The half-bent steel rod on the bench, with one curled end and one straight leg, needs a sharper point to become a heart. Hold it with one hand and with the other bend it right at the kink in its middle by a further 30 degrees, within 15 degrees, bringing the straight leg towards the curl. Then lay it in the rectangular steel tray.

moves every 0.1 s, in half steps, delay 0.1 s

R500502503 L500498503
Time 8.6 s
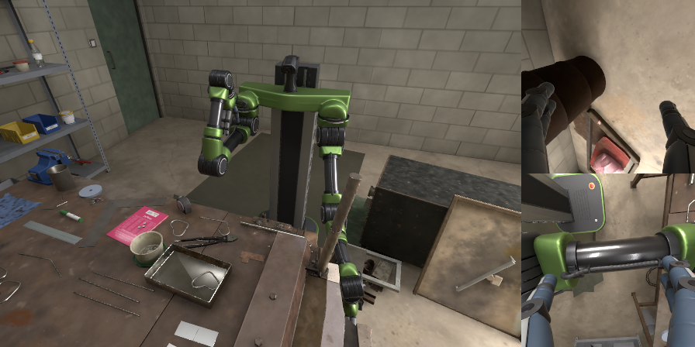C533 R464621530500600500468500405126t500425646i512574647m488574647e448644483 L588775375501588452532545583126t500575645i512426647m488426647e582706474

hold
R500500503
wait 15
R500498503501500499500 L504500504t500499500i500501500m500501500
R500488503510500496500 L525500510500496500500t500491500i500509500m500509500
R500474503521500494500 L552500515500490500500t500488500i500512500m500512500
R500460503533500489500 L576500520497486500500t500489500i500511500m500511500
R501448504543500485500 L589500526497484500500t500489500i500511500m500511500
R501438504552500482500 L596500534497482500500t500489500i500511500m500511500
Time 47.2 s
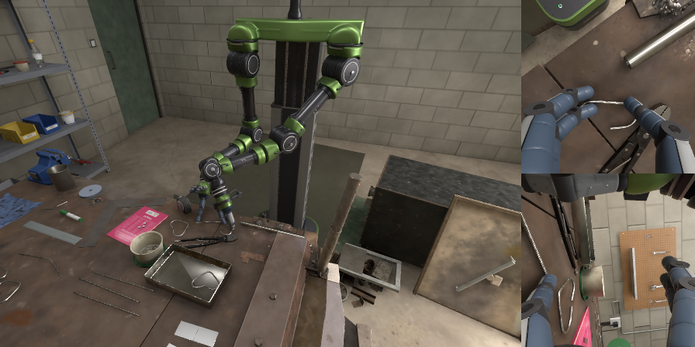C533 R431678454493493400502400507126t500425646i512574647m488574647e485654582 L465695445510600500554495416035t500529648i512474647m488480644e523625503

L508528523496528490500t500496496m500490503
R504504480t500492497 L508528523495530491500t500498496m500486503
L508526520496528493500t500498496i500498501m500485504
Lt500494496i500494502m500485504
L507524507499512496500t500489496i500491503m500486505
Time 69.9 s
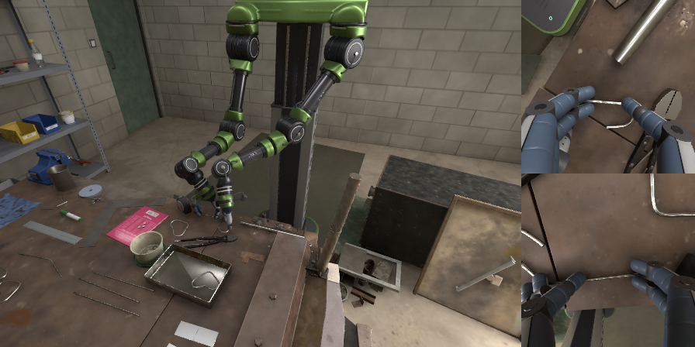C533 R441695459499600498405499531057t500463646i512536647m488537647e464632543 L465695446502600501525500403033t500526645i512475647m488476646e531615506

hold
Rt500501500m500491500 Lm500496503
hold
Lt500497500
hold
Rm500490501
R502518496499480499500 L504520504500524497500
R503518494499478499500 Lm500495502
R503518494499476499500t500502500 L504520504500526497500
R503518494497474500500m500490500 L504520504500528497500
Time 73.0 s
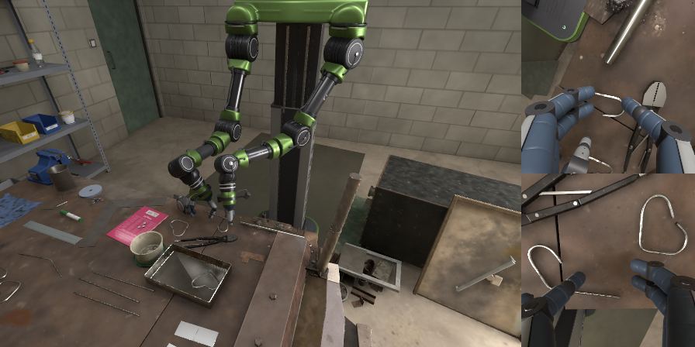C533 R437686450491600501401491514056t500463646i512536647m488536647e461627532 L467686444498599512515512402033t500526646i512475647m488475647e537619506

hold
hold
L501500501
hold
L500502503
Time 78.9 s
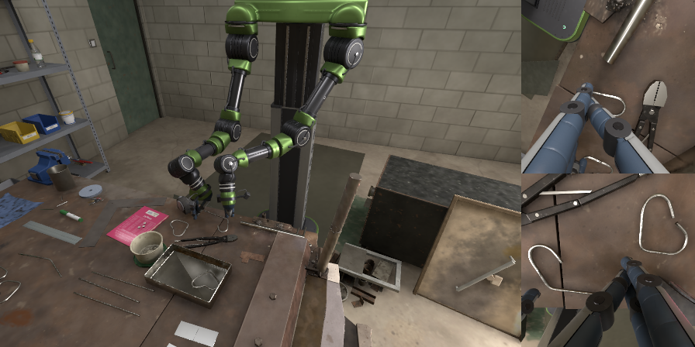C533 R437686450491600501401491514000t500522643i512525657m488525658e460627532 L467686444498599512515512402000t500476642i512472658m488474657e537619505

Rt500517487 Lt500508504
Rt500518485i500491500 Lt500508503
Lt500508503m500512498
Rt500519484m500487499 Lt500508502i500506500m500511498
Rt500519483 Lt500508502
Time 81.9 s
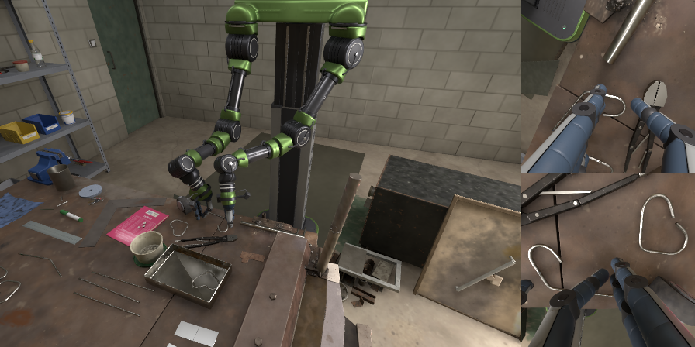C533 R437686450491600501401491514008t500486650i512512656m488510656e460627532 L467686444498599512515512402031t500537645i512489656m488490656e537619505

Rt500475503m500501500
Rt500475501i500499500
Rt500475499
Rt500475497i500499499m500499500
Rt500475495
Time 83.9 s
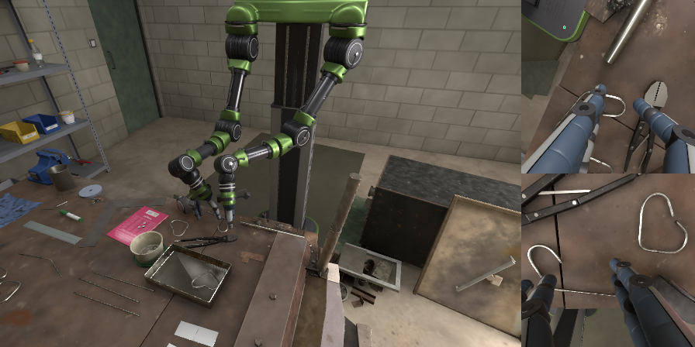C533 R437686452491600501402491520068t500425645i512511656m488510656e462628535 L467686444498599512515512402034t500540645i512489656m488490656e536619505

R505508577497552503500 L489510526504492496500
R502508579497556503500 L487510528504492496500
R504510575498554504500 L488512525506492497500
R503518557498540504500 L494518520
R504526534 L498524513
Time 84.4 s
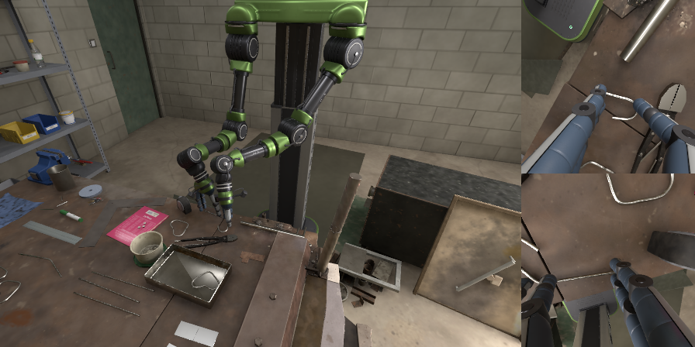C533 R437688464490599503414489549068t500425645i512511656m488510656e467634549 L464688449500599515520515403034t500540645i512489656m488490656e534617505

R504530516 L501524507
R503528506 L503522503500502500500
R501522501500496500500 L504518502500508500500
R500514497500488500500 L506512503500516500500
R498508491500484500500 L506506503500512500500
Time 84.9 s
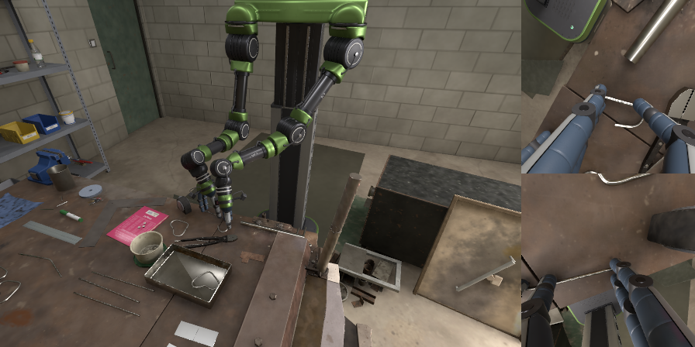C533 R438693467489599503416489553069t500425645i512511656m488510656e469635553 L464693449500599516518516403034t500540645i512489656m488490656e532616505

R495504486500482500500 L506504503500504500500
R494504479500476500500 L506502500500490500500
R490504471500472500500 L504502499500478500500
R489504464500468500500 L506502497500470500500
R487502463500466500500 L506502497500468500500
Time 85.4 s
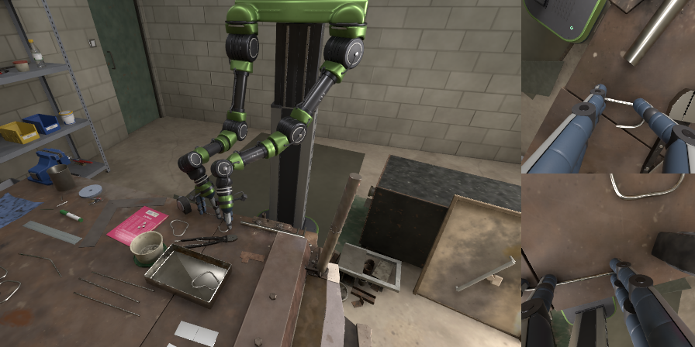C533 R436693463488599502409489540069t500425645i512511656m488510656e466633547 L464693449499599516523516404034t500540645i512489656m488490656e532615504

R491502467499470501500 L504502499500472500500t500501501
R494502476497476500500 L506502500500478500500
R496502484 L504502502500486500500
L506502503t500502500
Lt500503500
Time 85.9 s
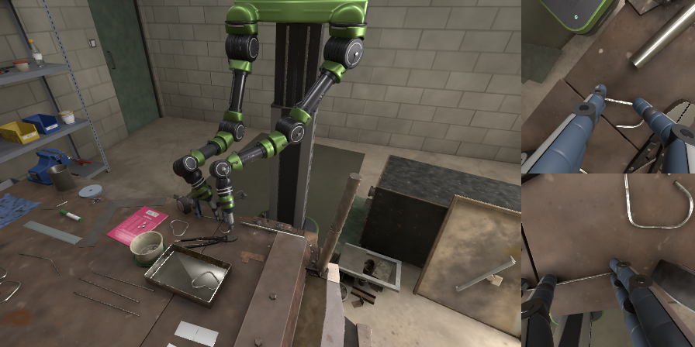C533 R434693458488599500404489527069t500425645i512511656m488510656e463631542 L464693449497599515536516408033t500540646i512489656m488490656e531614503

R501504499500498500500
Lt500503499
hold
hold
R503506500499500501500 L504502504t500500499
R503510500 Lt500498500
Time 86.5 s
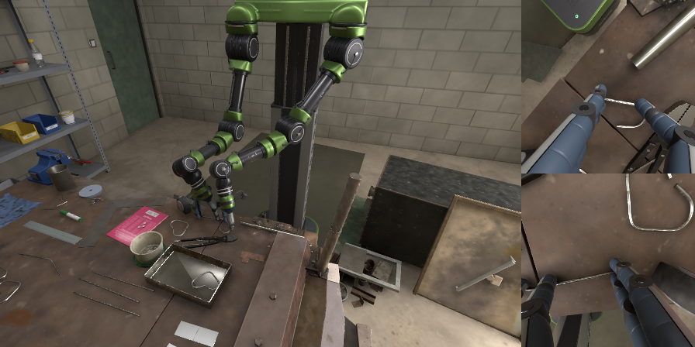C533 R434693458488599500404489526069t500425645i512511656m488510656e463631541 L464693449497599516537516408036t500543645i512489656m488490656e531614503

R503516500498498504500 L503512506501500499500t500496501
Lt500494502
R501500501500500500500 L504500502500500500500t500493502
Lt500493502
Rt500501501 L503500503
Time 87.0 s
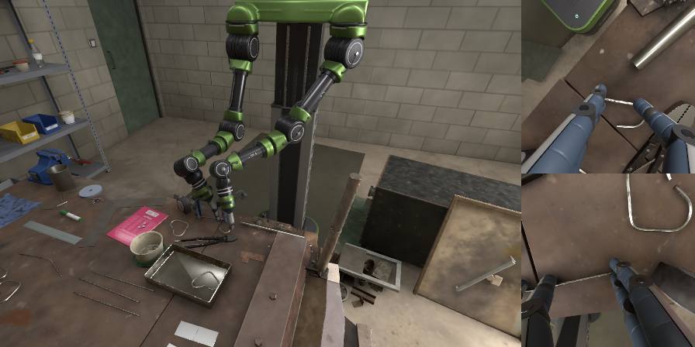C533 R435693458487599500404487526069t500425645i512511656m488511656e463631541 L464693449497599515537515408033t500539646i512489656m488490656e530613503

Lt500497500
Lt500501499
Lt500505497
Rt500500499 Lt500507496
R501504501 Lt500508496
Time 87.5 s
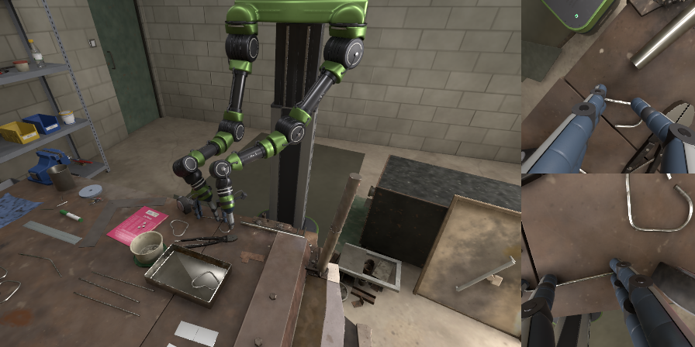C533 R434693458488599500404488526069t500425646i512511656m488510656e463631541 L464693449497599516537516408032t500539645i512489656m488491655e530614503

R501508501500500503500 Lt500507497
R503512500498498504500 L503502503500502500500t500501501
R504518502498496504500 L503502506t500496503
hold
R501500501500500500500 L503500500500500500500t500495502
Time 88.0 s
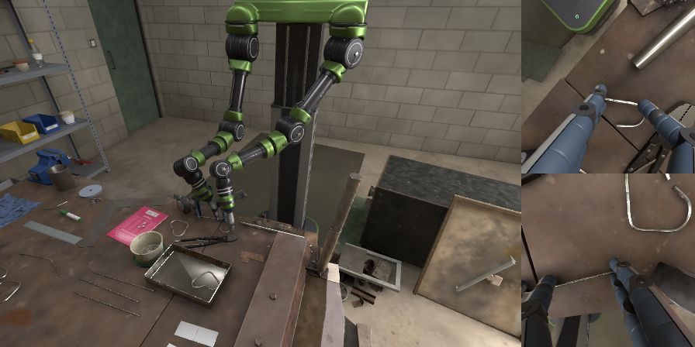C533 R434693458486599500404486526069t500425645i512511656m488510656e464631541 L464693449497599516536516408037t500544644i512489656m488491655e530614503

R500500503501502499500 Lt500494502
L503500500t500493502
Lt500493501
Lt500496500
Lt500503500i500499500
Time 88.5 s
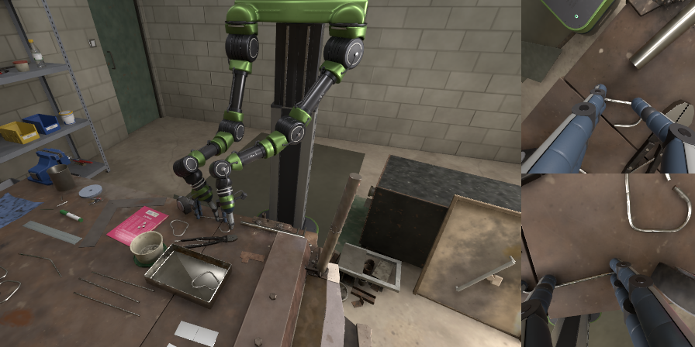C533 R434693458486599500404487526069t500424645i512511656m488510656e463631541 L464693449497599515537515408031t500537647i512489656m488490656e531614503

Lt500509500i500499500
Lt500514499i500499500
Lt500517499
L504502502t500516498
Lt500510499
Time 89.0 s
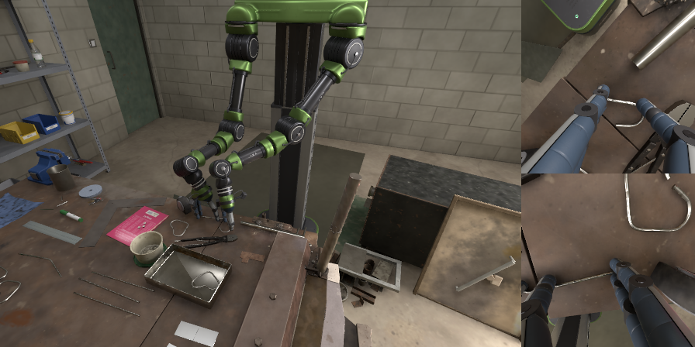C533 R434693458486599500404487526069t500424645i512511656m488510656e463631541 L464693449497599515537516408040t500549646i512493655m488491655e531614504

hold
hold
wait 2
L504500504503484500500
L504498507503470500500
R501500501499498499500 L504498507503470500500t500503500
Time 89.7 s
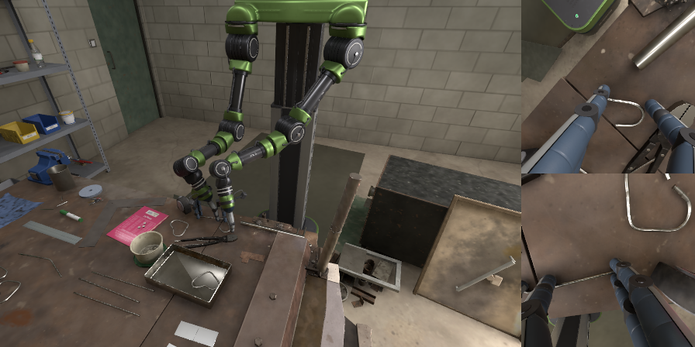C533 R434693458486599500404487526069t500424645i512511656m488510656e463631541 L464693449496599516541516410047t500556645i512494655m488490656e530613503

R501500501499496499500 Lt500504499
Lt500505499
L504500504t500506499
R501502501500498500500 Lt500506499
Lt500506499
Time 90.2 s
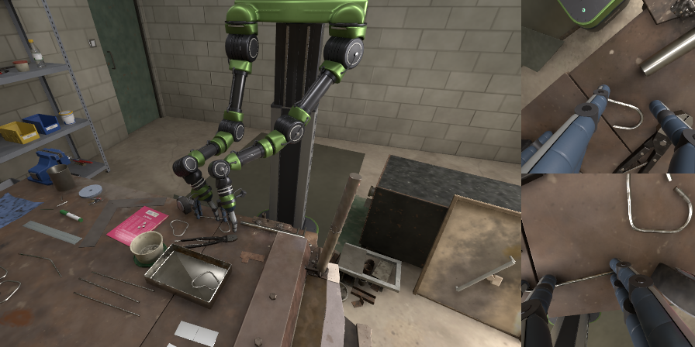C533 R434693458487599499404488525069t500425645i512511656m488510656e463631541 L464693450495599516549516414053t500562644i512494655m488490656e529613503

Lt500505498
Lt500505498
R501500501 Lt500502499
Lt500477503
hold
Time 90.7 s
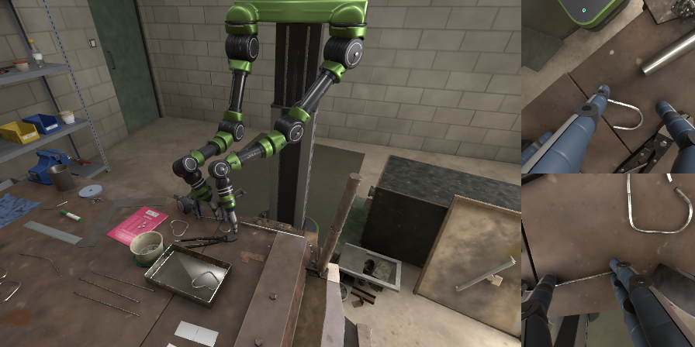C533 R434693458487599500404488524069t500424645i512511656m488510656e463631541 L464693450495599516549516414055t500564643i512494655m488490656e529613503

Lt500477502
Lt500477499
Lt500482499
Lt500495500
Lt500505501
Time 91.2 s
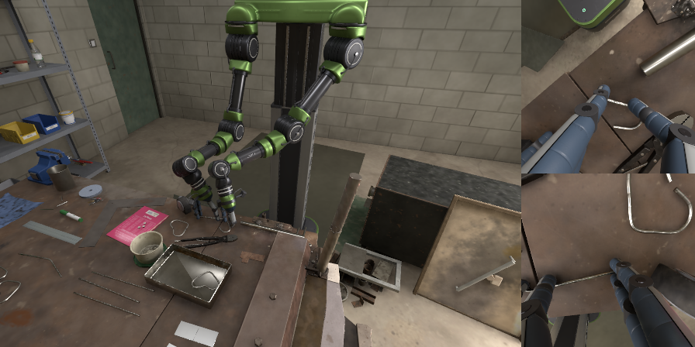C533 R434693458487599500404488524069t500425645i512511656m488510656e463631541 L464693450495599516549516414022t500531645i512494655m488490656e529613503

Lt500509501
hold
hold
R503502503501498501500 L504500502500506500500
R503504503501498504500 L504502502500514500500
R503508503501496504500 L504506502500516500500
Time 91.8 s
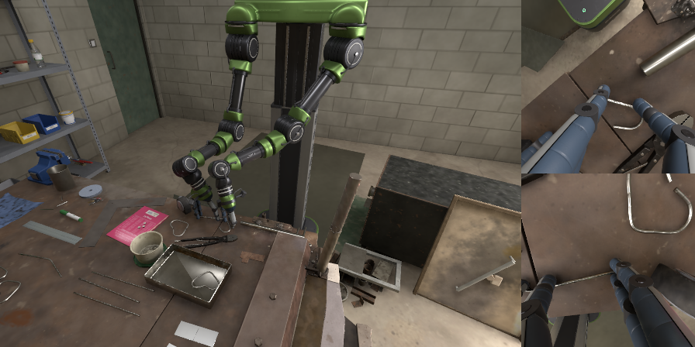C533 R434693458487599500404487524069t500424645i512511656m488510656e463631541 L464693450495599516548517414031t500540646i512494655m488490656e529613503

R504512502500496506500 L504510502500514500500
R504516502500496506500 L504516502501510499500t500501500
R503520503500496506500 L503520503501508499500t500502500
R503520503501494504500 L503520503501508499500t500503500
R503520503501492504500 L504520502501508499500t500504500
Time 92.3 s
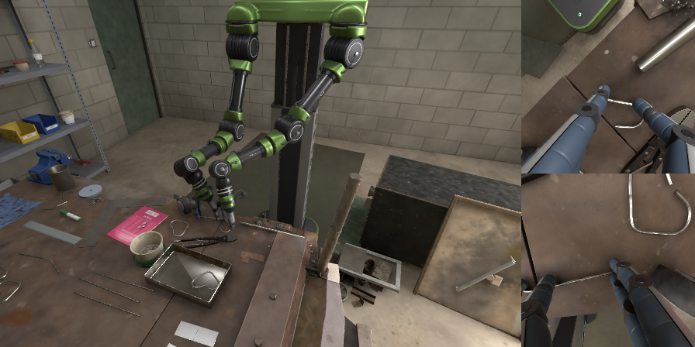C533 R434693458485599499404486522069t500425645i512511656m488510656e463631541 L464693450497599516542516410030t500540645i512494655m488491656e529612502

L504520502501508499500
R503520503501492504500 L504520502501508499500t500504501
hold
Lt500505502
hold
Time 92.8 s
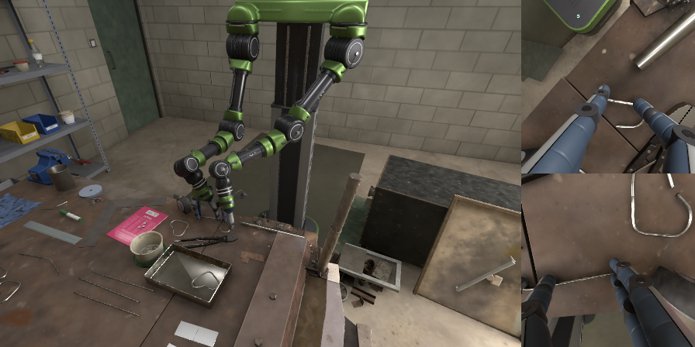C533 R435693457485599498403486520069t500424645i512511656m488510656e463631540 L464693449497599516538516409031t500540645i512494655m488490656e529612502

Lt500506502
Lt500507501
Lt500508500
R501520504501494504500 Lt500510500
R501520504501492504500 L504522504504506499500t500510499
Lt500510499
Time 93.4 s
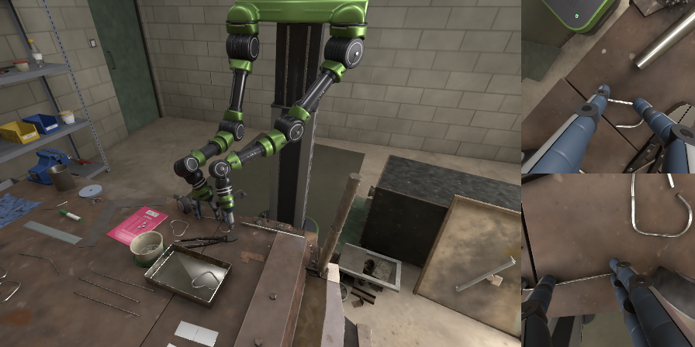C533 R434693457485599498403486520069t500424644i512511656m488510656e463631540 L464693449497599515538515409031t500540646i512494655m488491655e529612502

R503522503 L506522503501508499500t500510499
R503522503501490504500 L506522503500508497500t500509499
L507522505t500508500
R503524503503488503500 L507522505499508496500t500504501
Lt500495502
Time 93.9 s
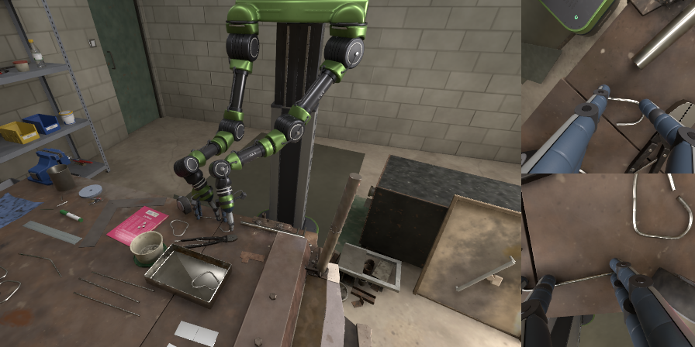C533 R435693457485599498403486517069t500424644i512511656m488510656e463630540 L464693449498599515535515408039t500548645i512494655m488490656e529612503

Lt500488502
Lt500483501
Lt500483500
hold
L507524507
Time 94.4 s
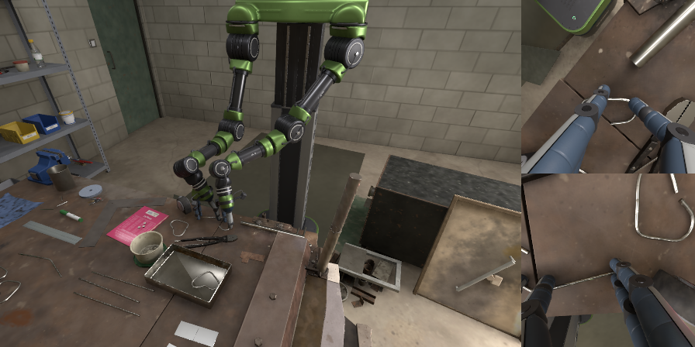C533 R435693457485599498402486515070t500424644i512511656m488511656e463630539 L464693449498599514534514407024t500533646i512494655m488490656e529613503

hold
hold
R498508507501508501500 L505508506501496499500
R495498507501516499500 L506496503503488500500
R491494505501512499500 L504492504503476500500
R488494505501502499500 L504490507501464499500t500499500
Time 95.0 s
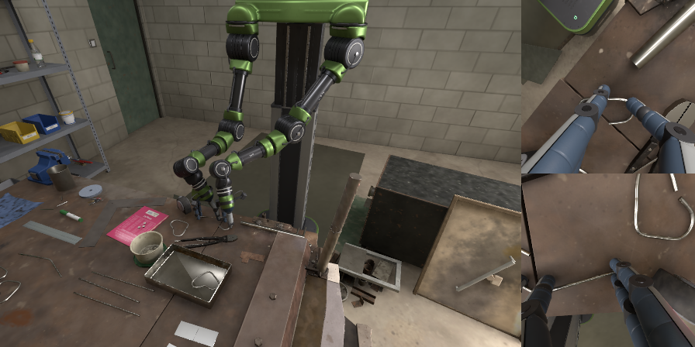C533 R434693457486599499403486519070t500423644i512511656m488510656e463631540 L464693449497599516537516408022t500530646i512494655m488489656e530613503

R488494505500490500500m500502500 L502490514500456500500t500499500
R488494505499486501500m500501500 L501492521499454499500
R491496505499486501500 L498496524500462500500
L496498522500474500500
hold
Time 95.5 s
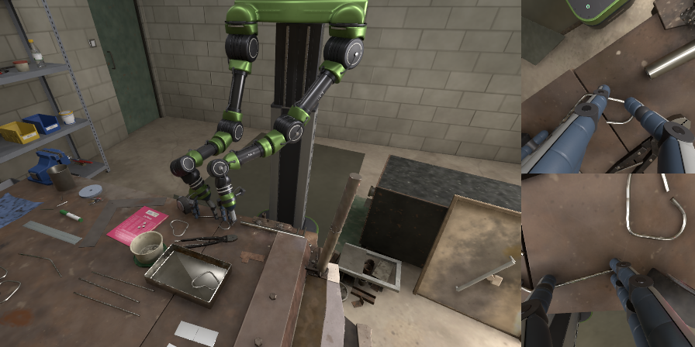C533 R432692458486599498402487514069t500425645i512511656m488510656e462630540 L463692451493599515559516421020t500529646i512494655m488490656e528612503

hold
hold
hold
L504500507
R503502503500498500500 L501500510499498501500
hold
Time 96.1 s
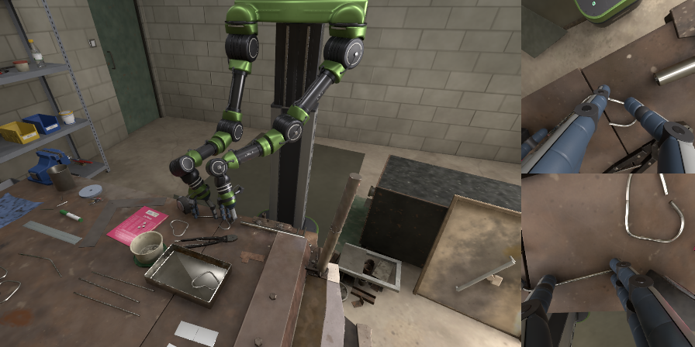C533 R432692458486599498402486513069t500425645i512511656m488510656e462630540 L463692453493599515562516424020t500529646i512494655m488490656e528612504

hold
hold
L504500504
R503500500
hold
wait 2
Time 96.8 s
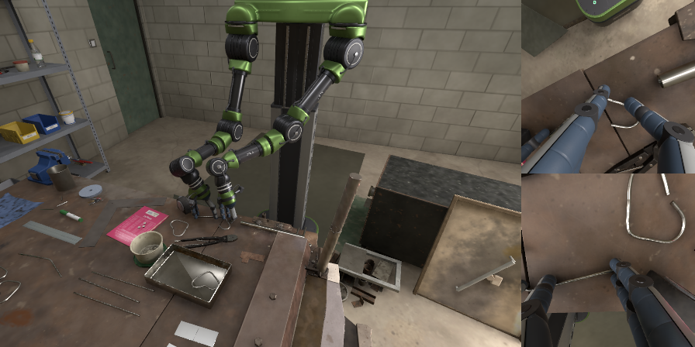C533 R432692458486599498402487512069t500425645i512511656m488510656e462630539 L463692454492599514563516424020t500529646i512494655m488490656e528612504

Lt500513500
Lt500516500
Lt500516499
hold
hold
hold
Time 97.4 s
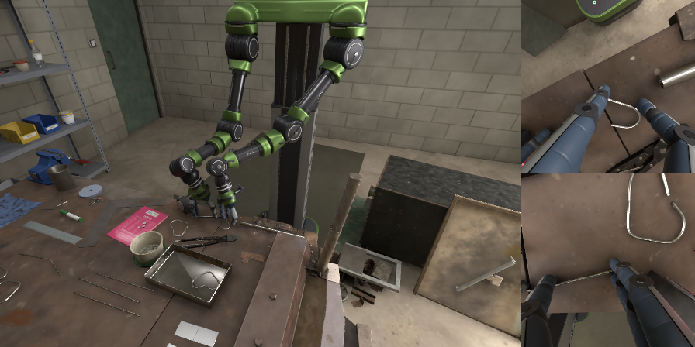C533 R432692458486599498402487512069t500425645i512511656m488510656e462630539 L463692454492599514563516424038t500546645i512494655m488490656e528612504

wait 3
R500500503500498500500 L503500503500498500500
R500502503500496500500 L503502503503496500500
R500504503 L503506506503498500500
R500504503497496500500 L504508504503502503500
hold
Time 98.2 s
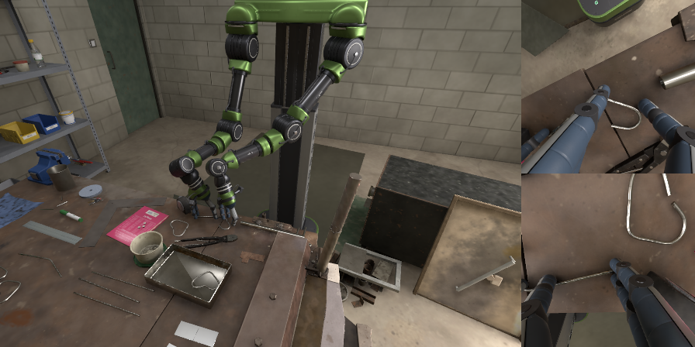C533 R431693458486599498401487510069t500425645i512511656m488510656e461630539 L462693454492598515564517425038t500547645i512494655m488490656e527611504

hold
Lt500501501
hold
Lt500501502
hold
Lt500502501
Lt500502500
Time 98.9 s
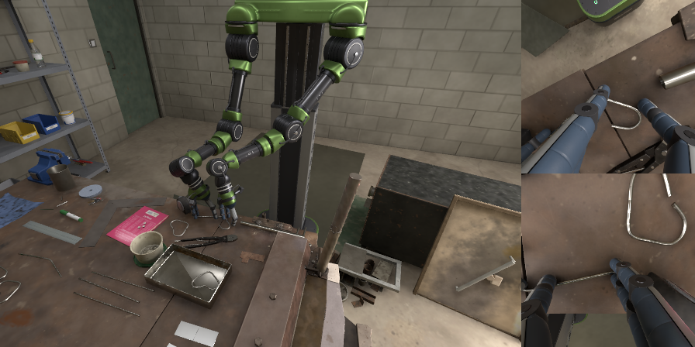C533 R431693458487599497401487510069t500425645i512511656m488510656e462630540 L462693454491599515563517424038t500547647i512494655m488490656e528612504

Lt500503499
Lt500503498
Lt500503497
L504502504497500497500t500503497
L503500503495500494500
L503498506492500491500t500502501
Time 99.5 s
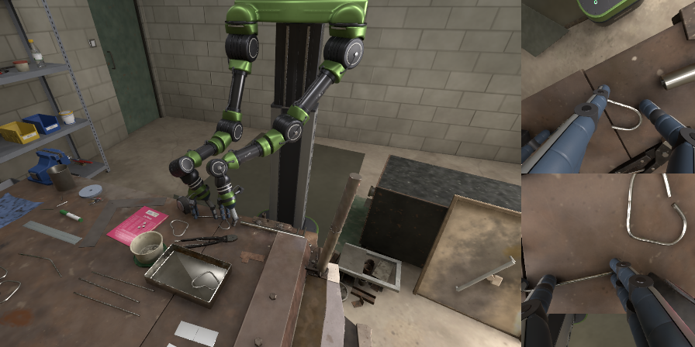C533 R431693458487599497401487510069t500425645i512511656m488510656e462630540 L462693454492599514563515424041t500549643i512494655m488489656e527612504

L503498506492500494500t500499502
L503498506493500495500t500498502
Lt500497501
Lt500498501
hold
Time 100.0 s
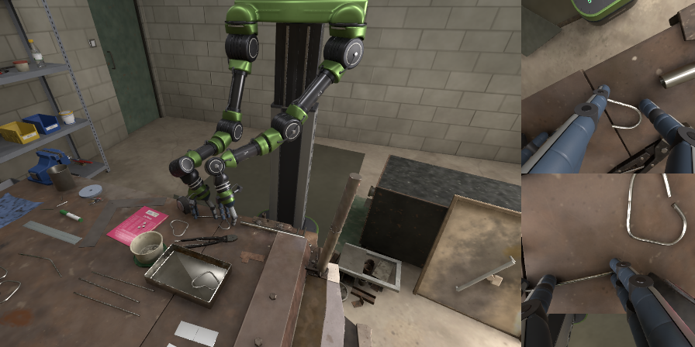C533 R431693458487599497401487510069t500425645i512511656m488510656e462630540 L462693454496599510564511424038t500547646i512494655m488490656e526611505

hold
Lt500490500
hold
hold
hold
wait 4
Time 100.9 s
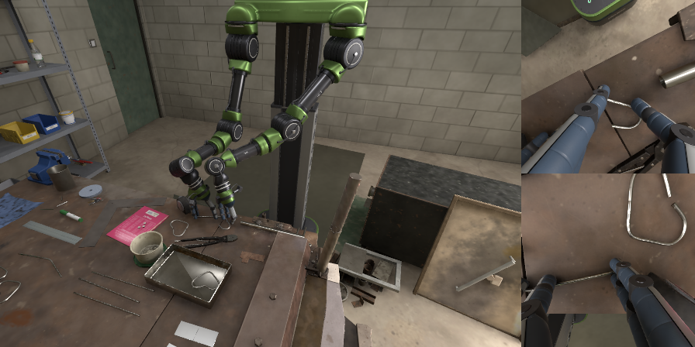C533 R431693458487599497401487510069t500425645i512511656m488510656e462630540 L462693454496599510564511424029t500537645i512494655m488490656e526611505

hold
R504500502501498501500 L506500500504508502500
R507500502 L506502500507512505500
R507504502 L507504502508514506500
R507508502500498503500 L508508503507510505500
R504514502 L507512505504508502500
R504514502500498503500m500499500
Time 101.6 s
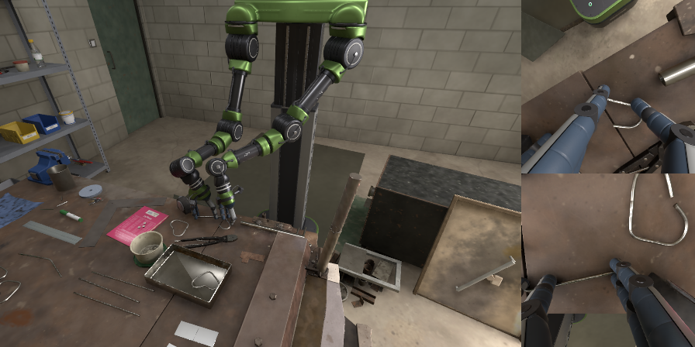C533 R432693458486599497401486509069t500425645i512511656m488511656e462630539 L462693454494599514558515420028t500537645i512493655m488490656e528612504

R501500501500500500500 L504500502500500500500
hold
L504498502
hold
hold
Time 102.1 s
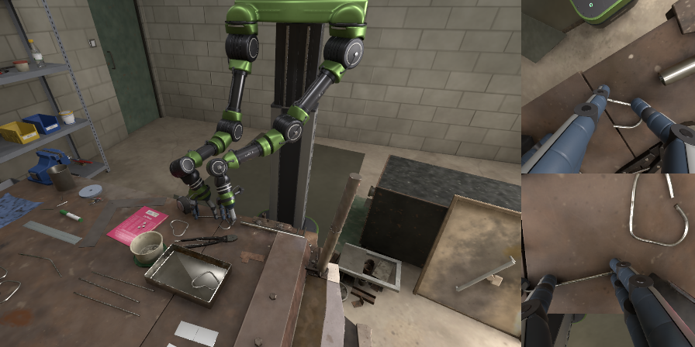C533 R432693458486599497401487508069t500425645i512511656m488510656e462630539 L462693454493599515558516420029t500537645i512493655m488490656e528612504

R503504503 L501500507
R503508503500500503500 L502500509500502500500
R503510503500498503500 L502504509500504500500
R503514503 L502510509500506500500
R503518503500498503500 L504514507503506500500
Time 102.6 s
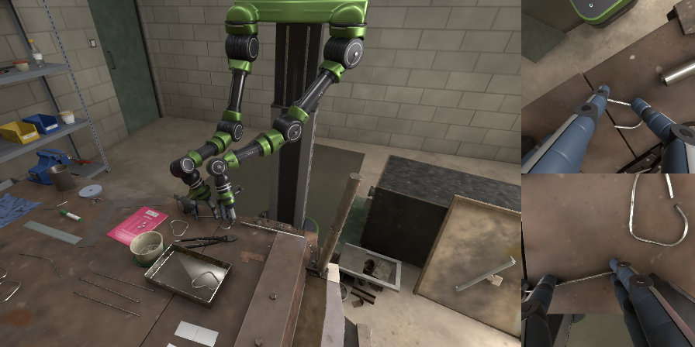C533 R432693458486599497401486508069t500425645i512511656m488510656e462630539 L462693454493599515557516419028t500537645i512493655m488491655e528612505

R503520503500496506500 L504520507503506500500
R503520503500494506500 L505520506503508497500
R504520502501492504500 L505520506501510499500t500499500
R504522502501490504500 L505520506501510499500
R504520502501490504500 L505520506501510499500t500498501
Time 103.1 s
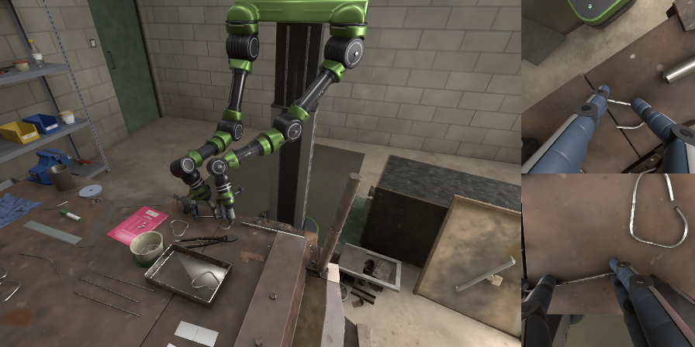C533 R432693457486599496401486506069t500424645i512511656m488510656e461629538 L462693455493599515554516417028t500538645i512493655m488493655e528612504

L505520506503510497500
Lt500497501
R501520501
hold
Lt500499500
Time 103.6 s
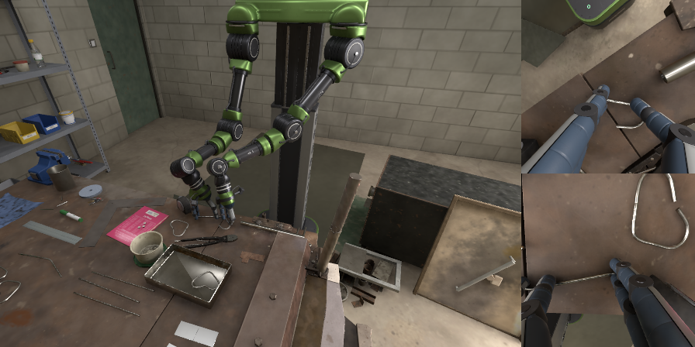C533 R432693457486599496401486505070t500424644i512511656m488510656e461629538 L462693454494599515554516417027t500537646i512493655m488492655e527612504

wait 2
R501522501500492503500 L504522507503512497500
R503522500500490503500
R503524500 L504524507501514499500
R503524500498488504500 L505526509501516499500
R503526500498486504500 L505526509501518499500
Lt500501500i500498500
L504528507
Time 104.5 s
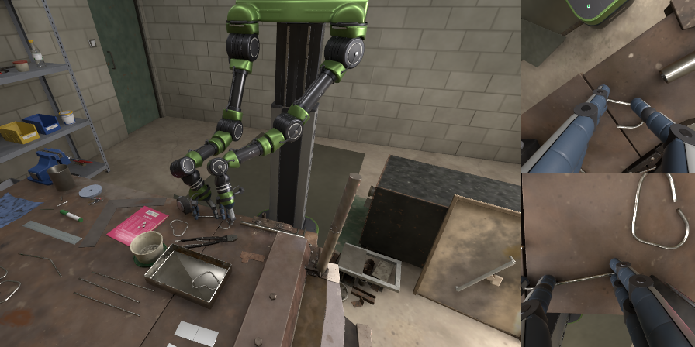C533 R432693458486599496401486504070t500424644i512511656m488510656e461629538 L462693454493599514553516417027t500537646i512493655m488492655e528612504

hold
hold
Lt500499500
R499504499500500500500 L499504499500500500500
hold
hold
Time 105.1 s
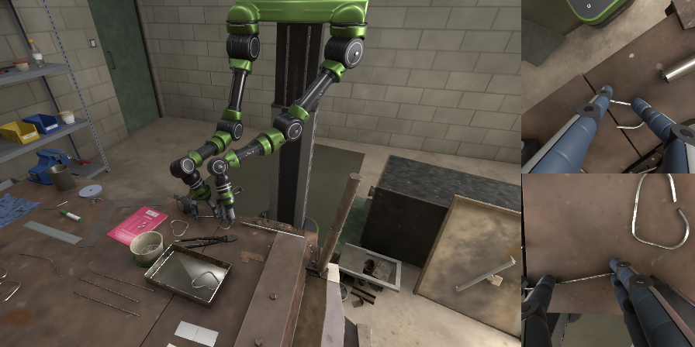C533 R432693457486599497401486505069t500424645i512511656m488510656e461629538 L462693454493599515554516418026t500537645i512497654m488492655e528612504

Li500499500
L503504503
L504504504t500501501
R503510503 L504506504501504499500
R503516503499496501500 L505512506503504497500
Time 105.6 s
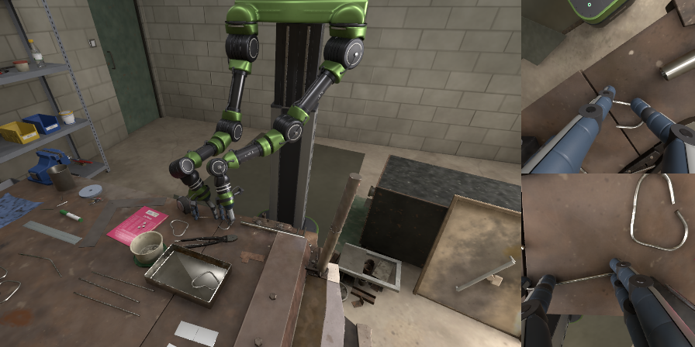C533 R432693457486599497401486505069t500424645i512511656m488510656e461629538 L461693454493599515554516417024t500537646i512501653m488491655e528612504

R503522503499494501500 L505516506503506497500
R501526504499492501500 L505518506503508497500t500502500
R501528504499490501500 L505520506503510497500
R501528504500490503500
R499502499500500500500 L501502499500500500500
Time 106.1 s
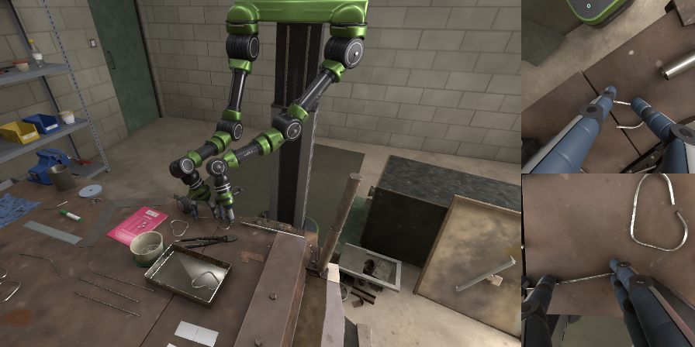C533 R432693457486599496401486504069t500424644i512511656m488510656e461629538 L461693454494599515554516417024t500538646i512502653m488492655e526610503

Lt500500499
hold
L501502501t500499500i500499500
R503504503 Lt500499501
hold
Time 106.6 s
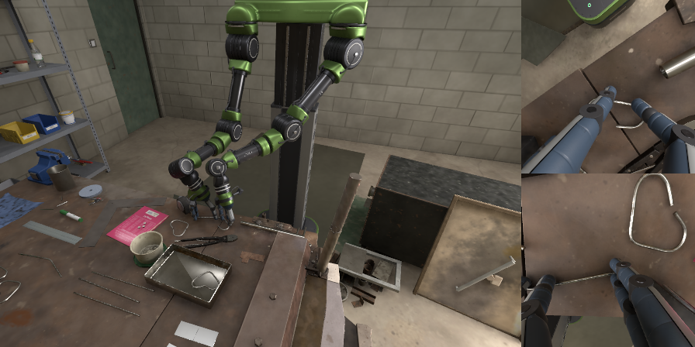C533 R431693456486599496401486505069t500424644i512511656m488510656e461629538 L461693453493599515554516418023t500538645i512504652m488491655e527611504

R503500503500500500500 L504498504500500500500t500498502
R503496503500502500500 L505494506500498500500
Rm500499500 Lt500497501
L504494504500498500500t500498499
R503498503 Lt500498497
